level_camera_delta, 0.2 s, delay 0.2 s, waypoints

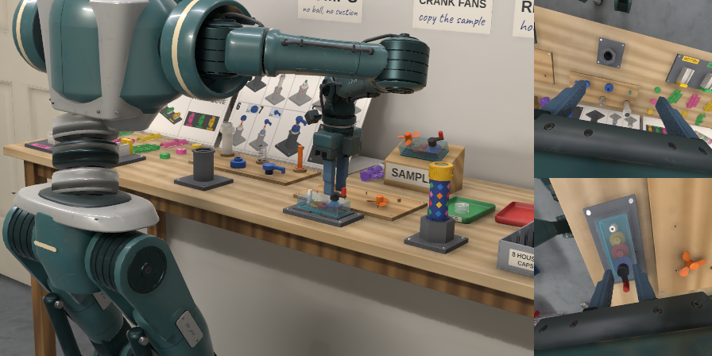R 147 495 1763, -2 100 1, 64 0 77, 31. L -175 257 2069, 0 100 0, -77 0 64, 110. Base. Camera 562, 0 26 97, 100 -1 0

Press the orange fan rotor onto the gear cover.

R504479502500500500499 L500500500 B499500500
